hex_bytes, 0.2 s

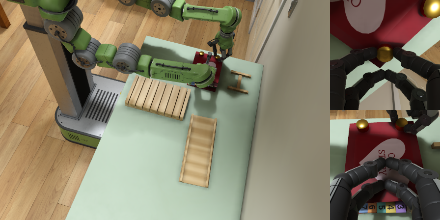R 256 1147 918, 22 71 67, 96 -2 -29, 0, tips 19 -5 146, 18 8 146, -18 5 145, -18 -8 145. L 338 1157 1024, 5 100 2, -43 0 90, 19, tips 19 17 146, 18 -18 146, -18 -5 145, -18 6 145. Base. Camera 1219, 5 85 52, 100 -6 0

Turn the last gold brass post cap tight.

800800800800800800FFF8008008008008008008008008008008008008057C7803824806AB5F7D800800800800800800800800800800800800800800800
